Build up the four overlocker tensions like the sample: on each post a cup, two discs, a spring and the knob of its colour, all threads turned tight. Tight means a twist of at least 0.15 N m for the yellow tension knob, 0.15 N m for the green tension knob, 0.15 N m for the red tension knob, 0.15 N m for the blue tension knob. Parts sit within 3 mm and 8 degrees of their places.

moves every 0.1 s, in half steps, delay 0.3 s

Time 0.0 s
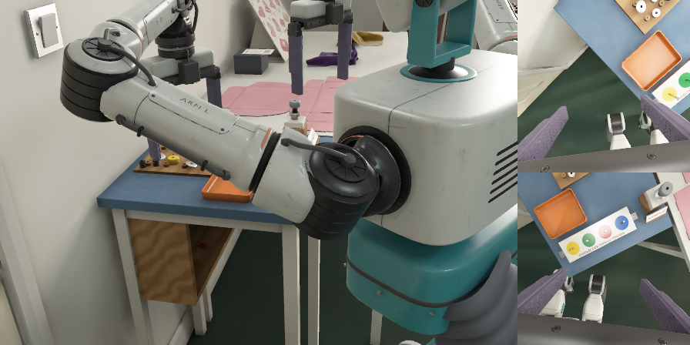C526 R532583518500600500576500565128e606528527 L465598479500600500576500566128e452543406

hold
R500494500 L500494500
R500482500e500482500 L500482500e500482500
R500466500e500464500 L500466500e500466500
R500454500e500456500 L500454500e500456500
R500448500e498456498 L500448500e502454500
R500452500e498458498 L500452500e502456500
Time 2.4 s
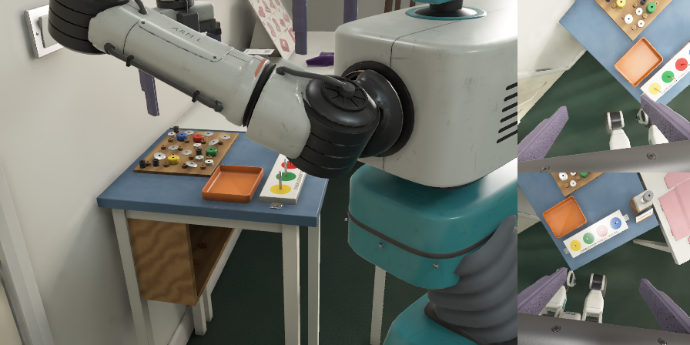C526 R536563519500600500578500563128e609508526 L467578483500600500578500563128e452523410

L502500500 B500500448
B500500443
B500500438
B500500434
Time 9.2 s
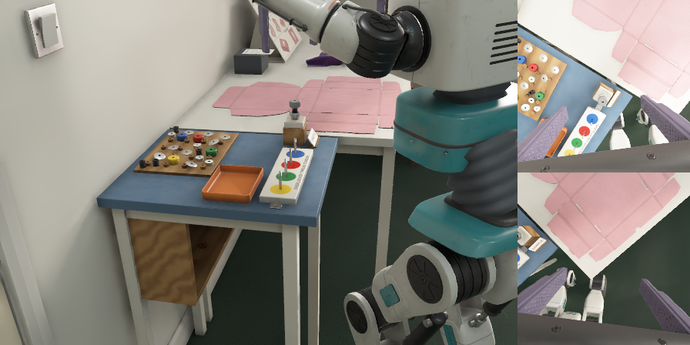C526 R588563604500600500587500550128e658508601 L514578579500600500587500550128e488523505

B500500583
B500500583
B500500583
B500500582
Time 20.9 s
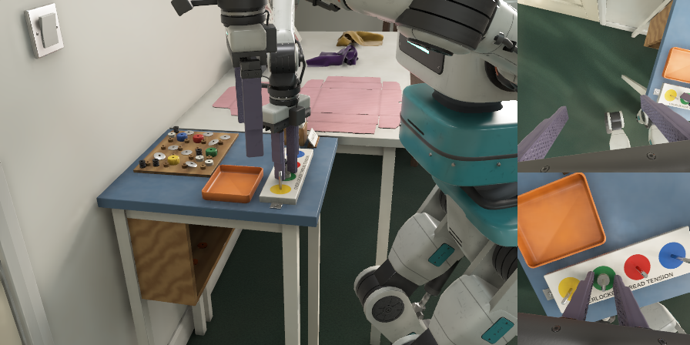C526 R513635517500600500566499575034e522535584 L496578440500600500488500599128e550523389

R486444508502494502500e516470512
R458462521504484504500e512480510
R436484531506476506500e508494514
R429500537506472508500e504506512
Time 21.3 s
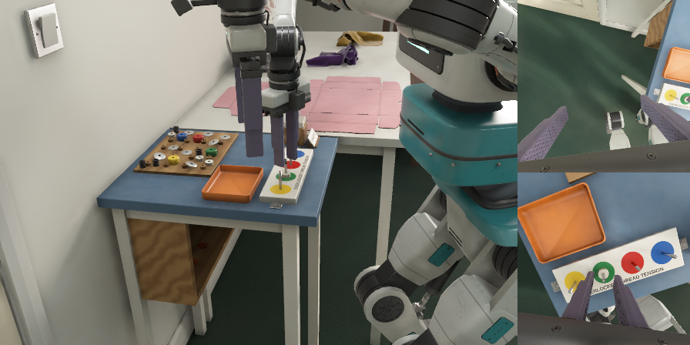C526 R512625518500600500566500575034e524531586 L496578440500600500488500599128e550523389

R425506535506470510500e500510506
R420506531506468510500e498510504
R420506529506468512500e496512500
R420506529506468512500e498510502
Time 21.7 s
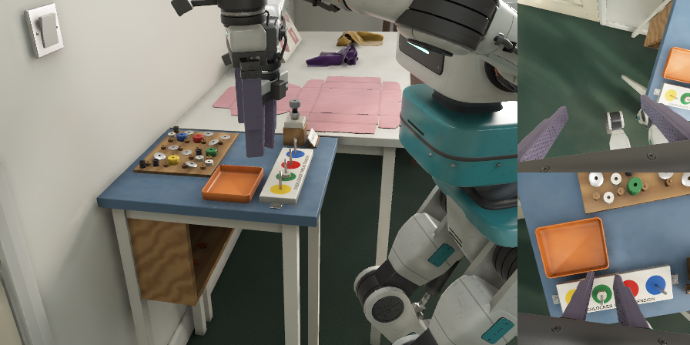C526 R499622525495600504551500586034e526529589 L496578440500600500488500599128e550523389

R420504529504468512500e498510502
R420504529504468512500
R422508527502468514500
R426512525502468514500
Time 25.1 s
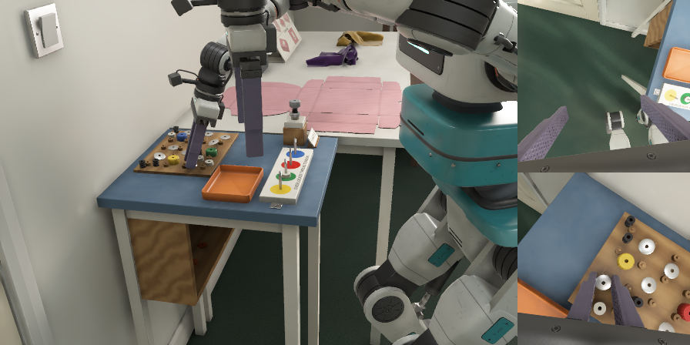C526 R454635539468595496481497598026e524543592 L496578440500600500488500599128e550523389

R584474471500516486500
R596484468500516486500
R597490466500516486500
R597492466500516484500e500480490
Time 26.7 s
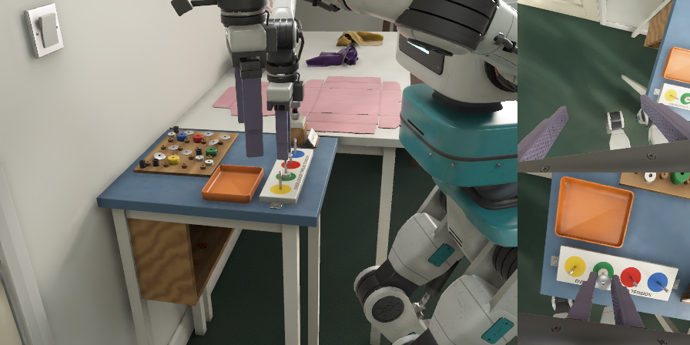C526 R512623518500600500519500598026e525530587 L496578440500600500488500599128e550523389

R496504500
R498504500
R498504500
R500508500
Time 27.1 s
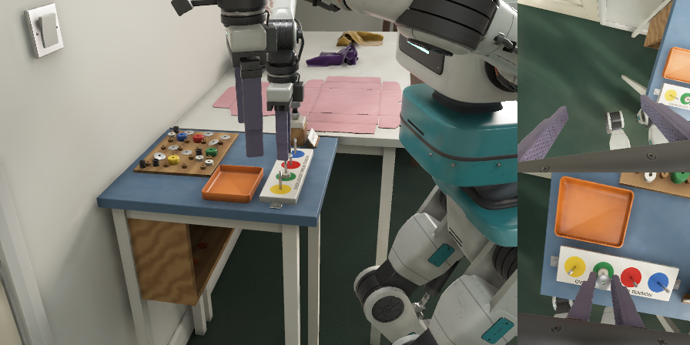C526 R512623518500600500519500598026e525530587 L496578440500600500488500599128e550523389

R500512500
R500518500
R500524500
R500528500
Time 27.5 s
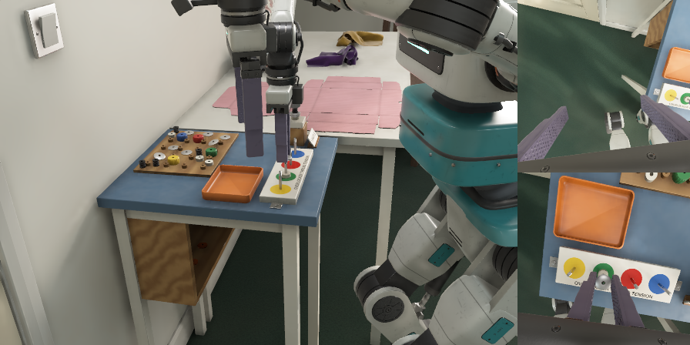C526 R512625518500600500519500598026e524531587 L496578440500600500488500599128e550523389

R500528500e494508492
R500524500
R500516500
R500508500
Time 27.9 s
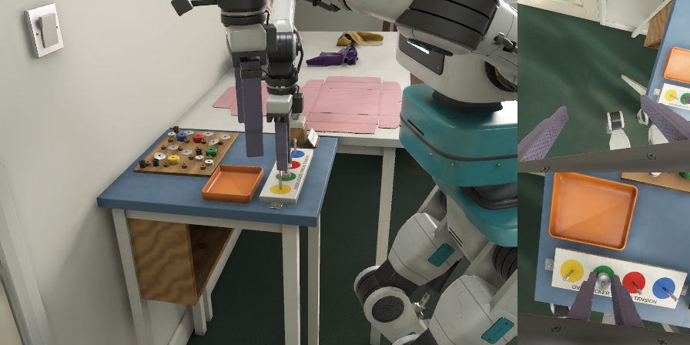C526 R512630518500600500519500598026e523534587 L496578440500600500488500599128e550523389

hold
hold
R500500500500500500510
R500500500500500500508
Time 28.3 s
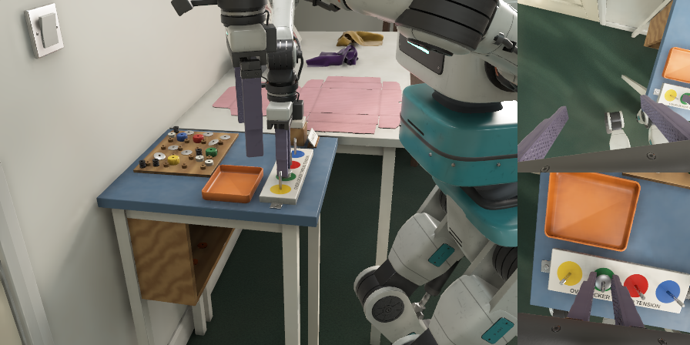C526 R511633518500600500519500598026e522535585 L496578440500600500488500599128e550523389

hold
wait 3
R500494500
R500482500
R500466500
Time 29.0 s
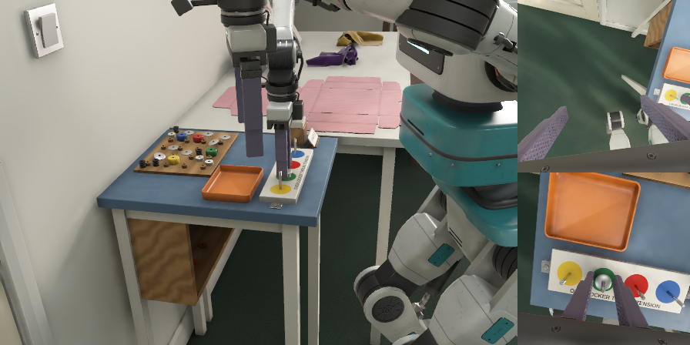C526 R511633518500600500519500598034e522535585 L496578440500600500488500599128e550523389

R500452500
R490452516
R473464546500502500500
R459480571500504500500e533498551
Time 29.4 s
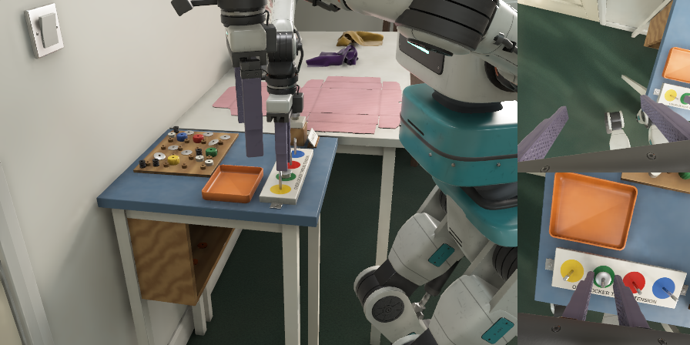C526 R511628518500600500519500598034e523533586 L496578440500600500488500599128e550523389

R453496585500506498500
R451504587500506500500
R449508589502504500500
R449508589502504500500
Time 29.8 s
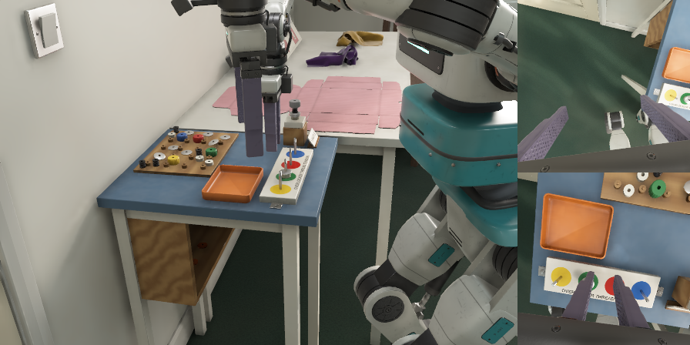C526 R505621529500600500521500598034e529531595 L496578440500600500488500599128e550523389

R449510589502506500500e527516534
R449510589e522512526
R449508587500504502500e520510522
R449508587500506502500
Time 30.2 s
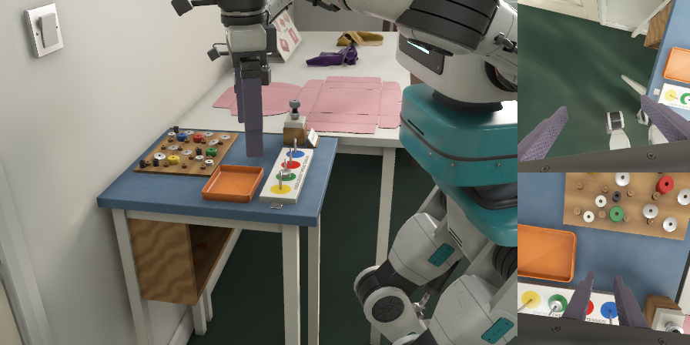C526 R494623549501600500525500597034e536535606 L496578440500600500488500599128e550523389

R449510587502506502500
R453518581502504500500
R459522567502504500500
R471526548502506502500
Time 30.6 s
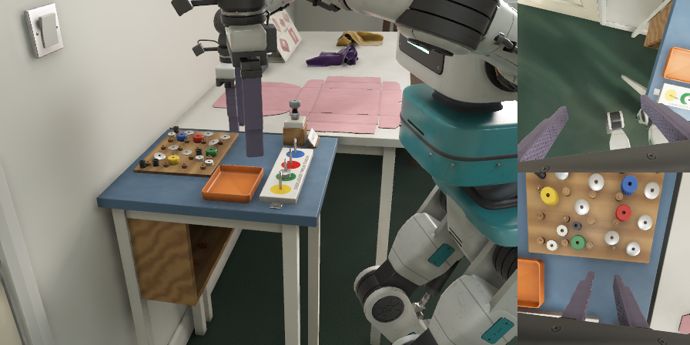C526 R482625569500600499529501596034e541538611 L496578440500600500488500599128e550523389

R482528528
R492522514500502502500
R498510504
hold
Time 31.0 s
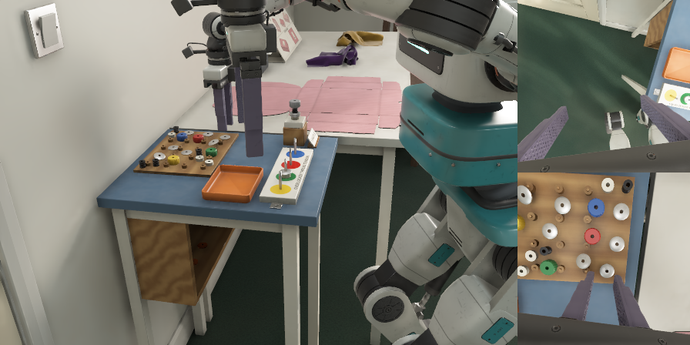C526 R475630582500600500532500595034e540542612 L496578440500600500488500599128e550523389

hold
hold
R498504500
R498510500
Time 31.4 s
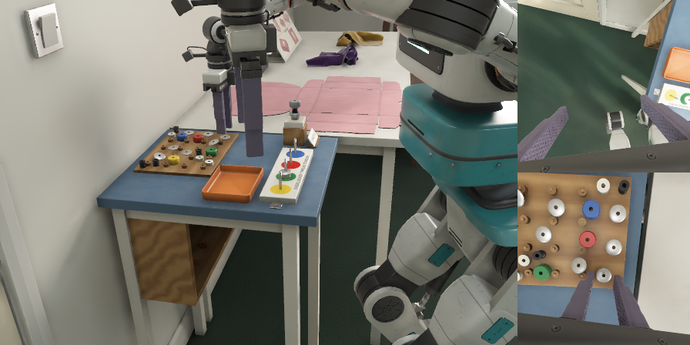C526 R474632583500600500532500595034e540543612 L496578440500600500488500599128e550523389

R500518498
R500524500
R500520500
R500514500
hold
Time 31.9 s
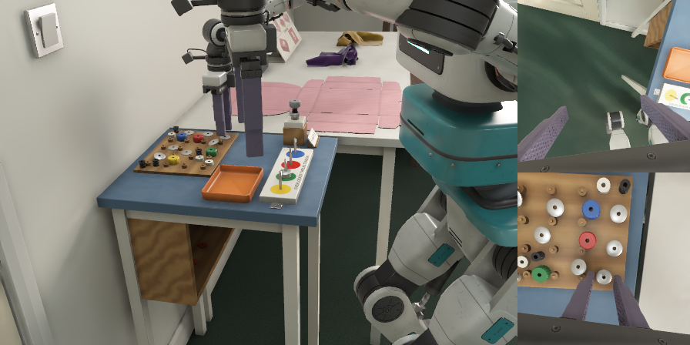C526 R474635583500600500532500595034e539545611 L496578440500600500488500599128e550523389

hold
R500500500500500500487
hold
hold
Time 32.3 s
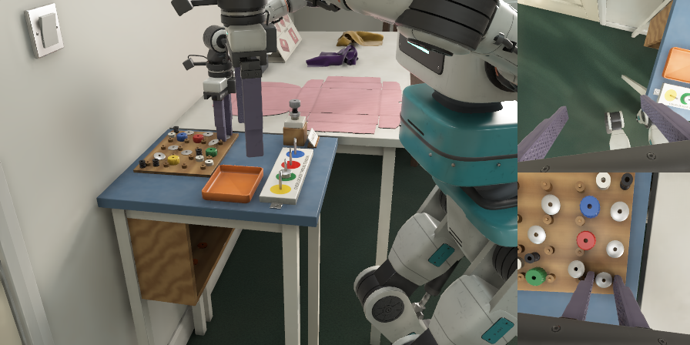C526 R474638583500600500532500595034e539545611 L496578440500600500488500599128e550523389

hold
hold
R500500500500500500494
hold
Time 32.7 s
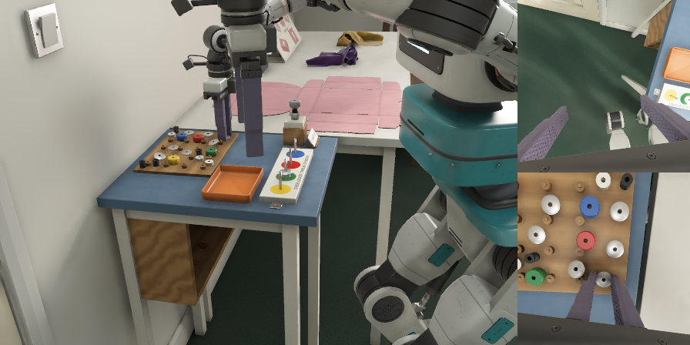C526 R474638583500600500532500595026e539545611 L496578440500600500488500599128e550523389

hold
R500474500
R502450496
R516442474
R531450449500502498500
R541464429
R549476417500502498500
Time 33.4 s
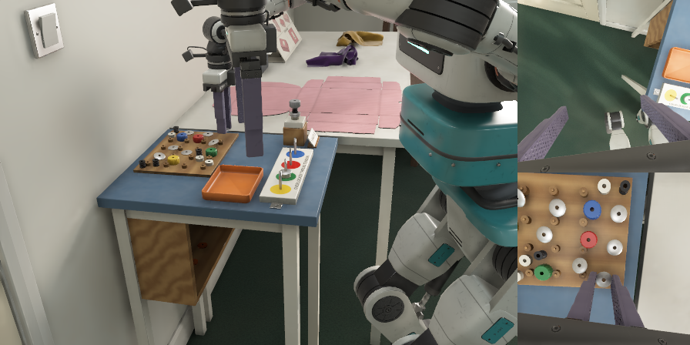C526 R474631582499600500533500595026e540544612 L496578440500600500488500599128e550523389

R553486411500504500500e492482488
R553490411e486480482
R553492411498502498500e482482478
R553492411498502498500
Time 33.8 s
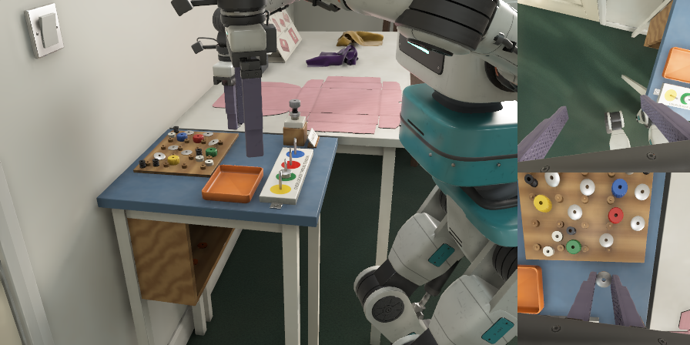C526 R484623565500600500534500594026e541540612 L496578440500600500488500599128e550523389

R555494411500502498500
R553492411
R553492411498502500500
R551496413498504500500e467478449
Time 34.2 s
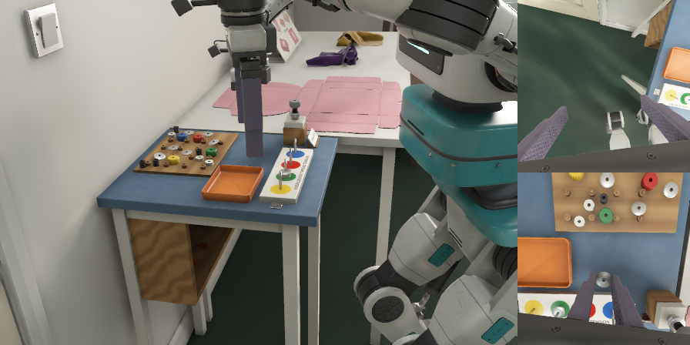C526 R496621546500600501536500593026e537536607 L496578440500600500488500599128e550523389

R545500423
R539506435498502498500
R527514454498504498500
R516518474
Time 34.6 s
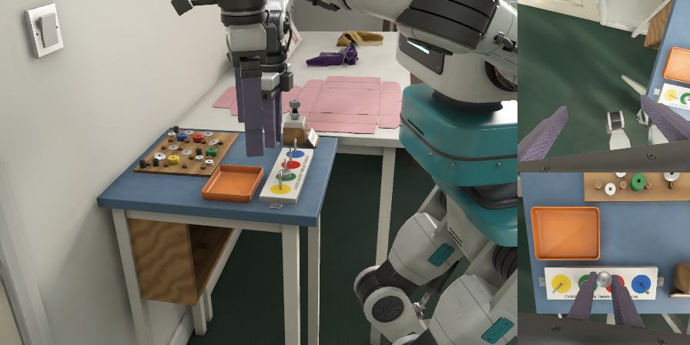C526 R507620526499600501538500593026e530531596 L496578440500600500488500599128e550523389

R506512488
hold
R500500500
hold
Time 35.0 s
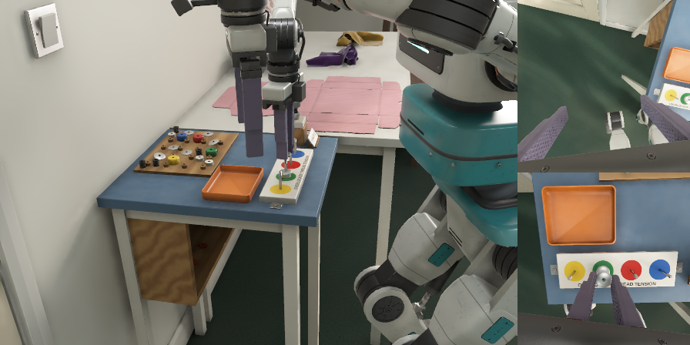C526 R513623518500600500540500592026e525531588 L496578440500600500488500599128e550523389

hold
R500504500
R500506500
R500510500
R498512500
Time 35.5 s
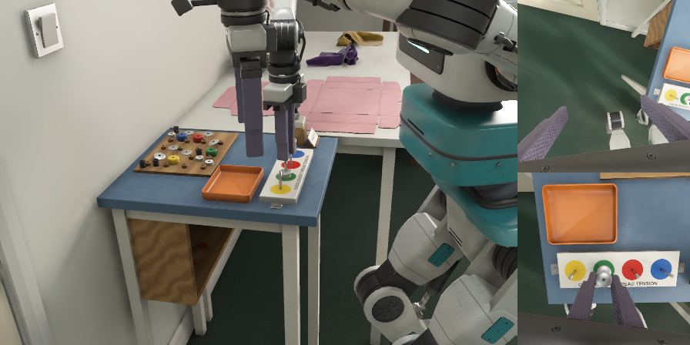C526 R513623517500600500539500592026e524531588 L496578440500600500488500599128e550523389

R500516500
R500520500
R500524500
R500526500
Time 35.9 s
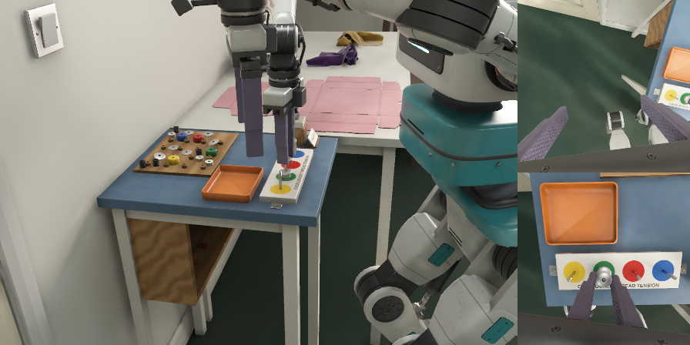C526 R513626517500600500539500592026e524532587 L496578440500600500488500599128e550523389

R500520502
R500512500
R500506500
hold
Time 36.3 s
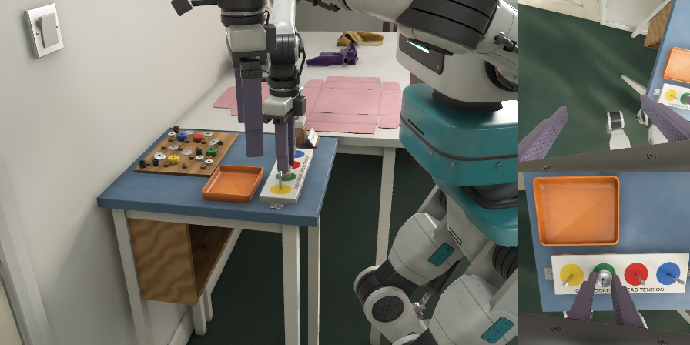C526 R513631517500600500539500592026e523535586 L496578440500600500488500599128e550523389

hold
R500500500500500500510
R500500500500500500508
hold
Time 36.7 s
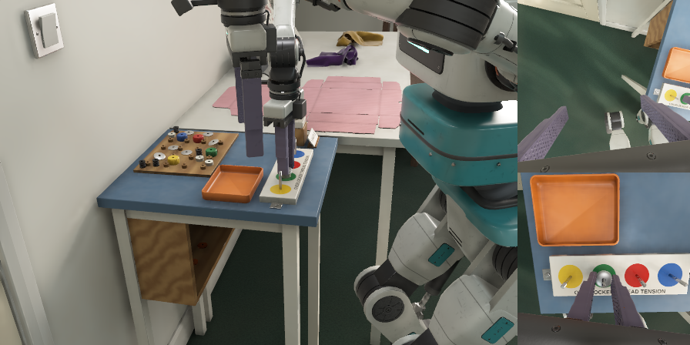C526 R513632517500600500539500592026e522536586 L496578440500600500488500599128e550523389

hold
R500498500
R500490500e502490496
R500478500e506482500
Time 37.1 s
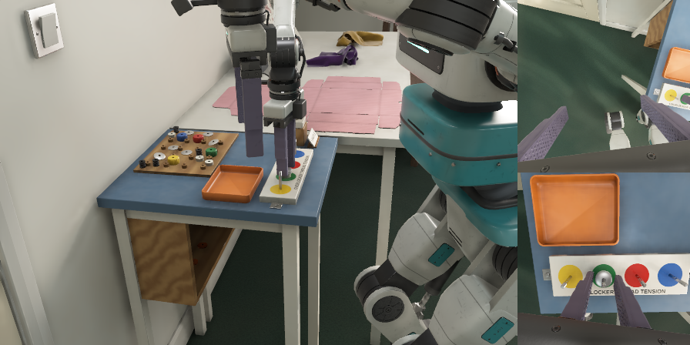C526 R513632517500600500539500592034e522536586 L496578440500600500488500599128e550523389

R500464500
R494454504500500500487
R472460520500504500500
R445472539500508500500
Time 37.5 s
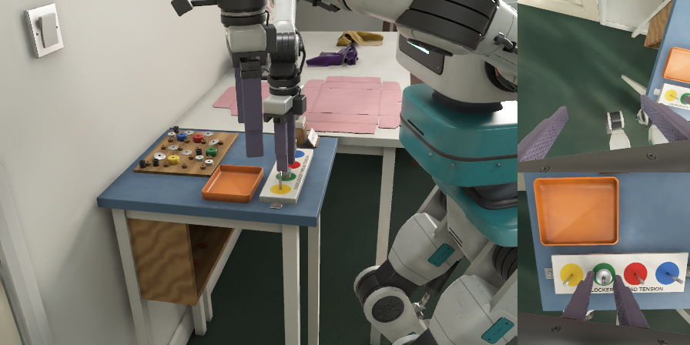C526 R513629517500600500539500592034e523534586 L496578440500600500488500599128e550523389

R425488553500512500500
R417498561500514500500
R413504563502514500500e508508518
R413506563502514500500
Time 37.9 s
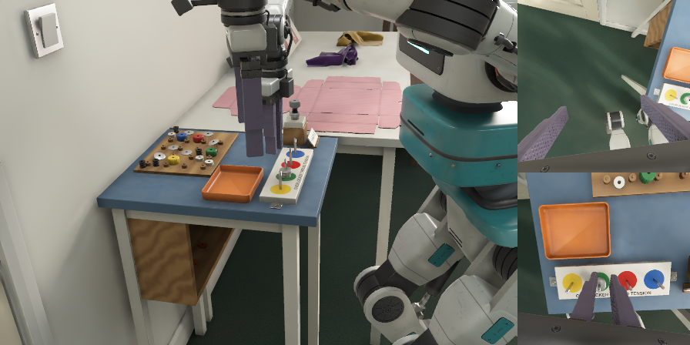C526 R504621523500600500543500590021e526531591 L496578440500600500488500599128e550523389

R413506563500514502500
R413508563500514502500
R413508563500514502500
R415510559502514502500
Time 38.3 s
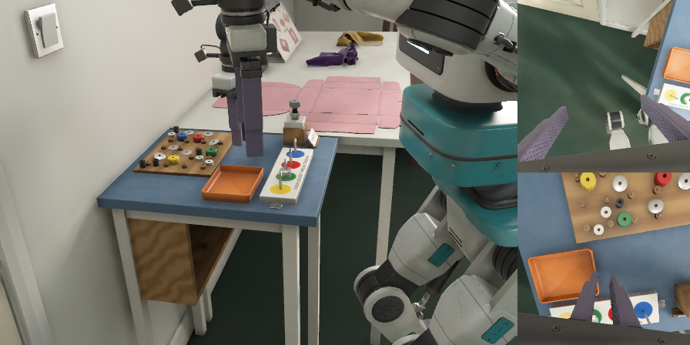C526 R485622537501600500553500585021e528534595 L496578440500600500488500599128e550523389

R423518553502514502500
R437524543500512502500
R458528529500512502500
R476528514502510502500
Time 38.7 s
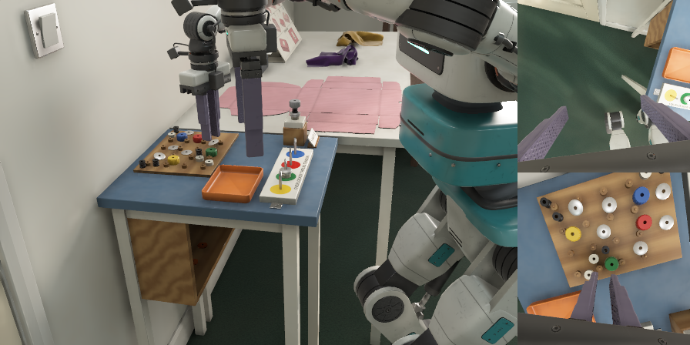C526 R466624551501600500562500579021e526539594 L496578440500600500488500599128e550523389

R490518506502506502500
hold
hold
hold
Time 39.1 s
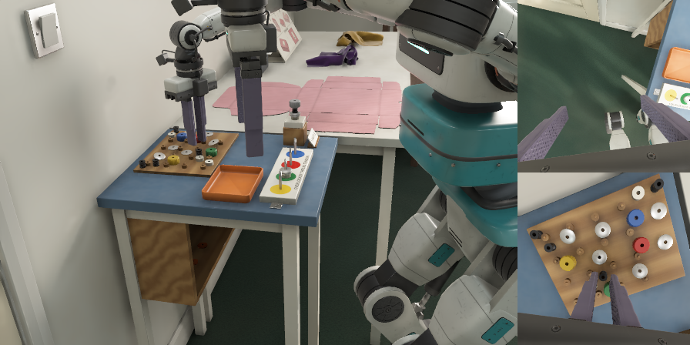C526 R458630557500600500568500573021e523544590 L496578440500600500488500599128e550523389

R500512498
R500524498
R500524500
R500516500e498500496
